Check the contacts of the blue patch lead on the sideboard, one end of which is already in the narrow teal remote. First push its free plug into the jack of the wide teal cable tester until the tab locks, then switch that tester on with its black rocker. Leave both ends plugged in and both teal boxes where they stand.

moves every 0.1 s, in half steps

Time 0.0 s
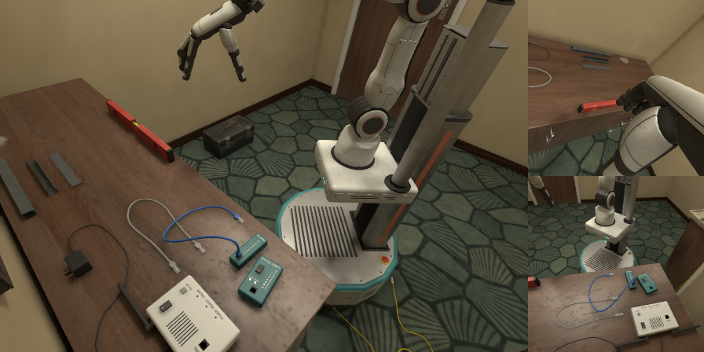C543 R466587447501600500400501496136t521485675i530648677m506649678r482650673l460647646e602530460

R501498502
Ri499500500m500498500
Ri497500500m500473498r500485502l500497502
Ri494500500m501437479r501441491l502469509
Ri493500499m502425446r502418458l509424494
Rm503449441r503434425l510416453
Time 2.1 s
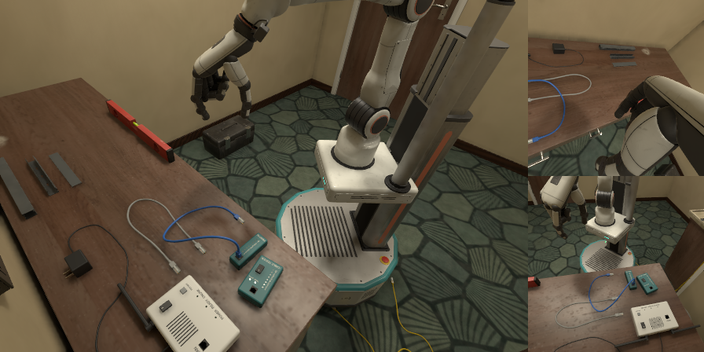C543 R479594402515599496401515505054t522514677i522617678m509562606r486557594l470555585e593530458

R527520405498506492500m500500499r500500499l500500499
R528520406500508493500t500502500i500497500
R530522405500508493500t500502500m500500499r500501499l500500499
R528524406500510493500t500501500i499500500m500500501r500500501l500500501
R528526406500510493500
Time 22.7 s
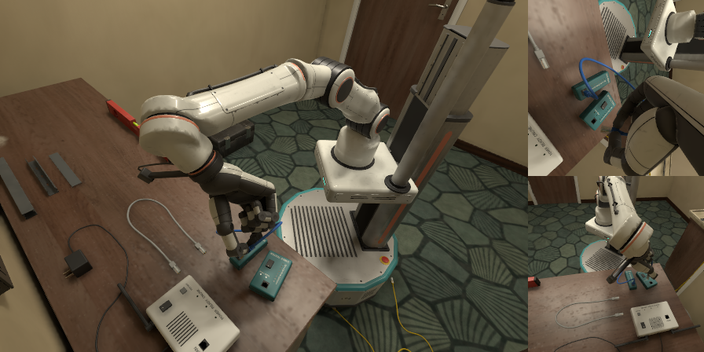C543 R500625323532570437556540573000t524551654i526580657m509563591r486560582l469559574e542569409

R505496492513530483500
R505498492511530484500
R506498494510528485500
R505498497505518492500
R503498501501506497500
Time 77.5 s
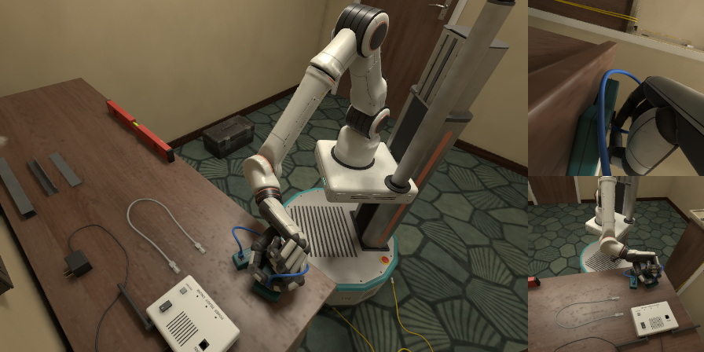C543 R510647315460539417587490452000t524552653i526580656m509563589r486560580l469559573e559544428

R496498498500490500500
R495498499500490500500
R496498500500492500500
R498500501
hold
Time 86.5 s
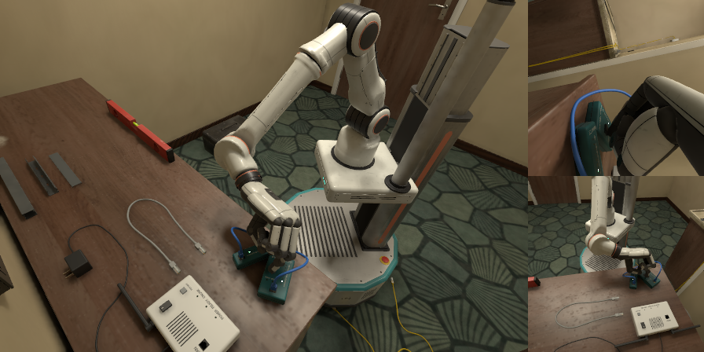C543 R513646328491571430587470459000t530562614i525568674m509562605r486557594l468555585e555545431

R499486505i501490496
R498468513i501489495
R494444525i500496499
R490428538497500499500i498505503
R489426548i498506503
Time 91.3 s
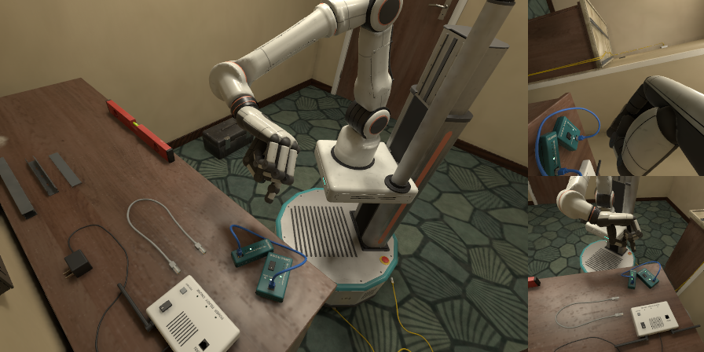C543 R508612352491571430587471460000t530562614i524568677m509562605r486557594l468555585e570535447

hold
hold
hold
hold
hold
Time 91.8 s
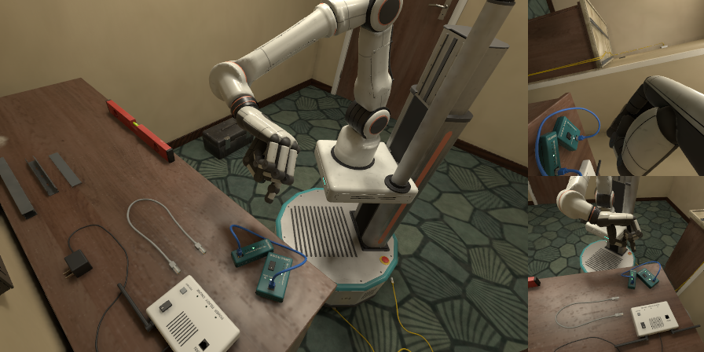C543 R508612352491571430587471460000t530562614i524568677m509562605r486557594l468555585e570535447

done
